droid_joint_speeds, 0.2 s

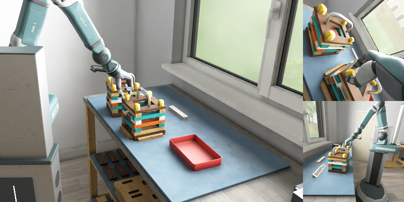R joints 61 12 138 -10 -18, 279 -379 175, -13 -15 -98, 69 -72 2, 10, tips 16 29 124, 16 64 124, 6 44 68. Torso joints 663. Base. Camera -1079 -396 714, 92 -7 -38, -6 -100 3

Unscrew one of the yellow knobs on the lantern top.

[0.00, 0.01, -0.01, 0.00, -0.07, 0.87, -0.004, -0.073, 0.016, -0.009, 0.066, 0.016, 0.000, 0.000, 0.000, 0.000, 0.000, 0.000, 0.00]
